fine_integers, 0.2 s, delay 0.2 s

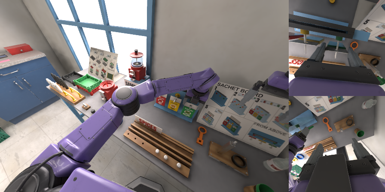R 451 -300 345, 0 0 -100, -46 -89 0, 94. L 572 -126 179, 20 -5 -98, -24 -97 0, 69. Base. Camera 129 24 608, 69 22 -69, 30 -95 0
45133,-29999,34522,30501,-7361,-46,9400,57220,-12639,17888,30759,-3677,3234,6929,0,0,0

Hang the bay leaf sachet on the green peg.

45114,-29972,34538,30505,-7360,-46,9400,57828,-12769,17896,30743,-3675,3312,6629,20,0,-2
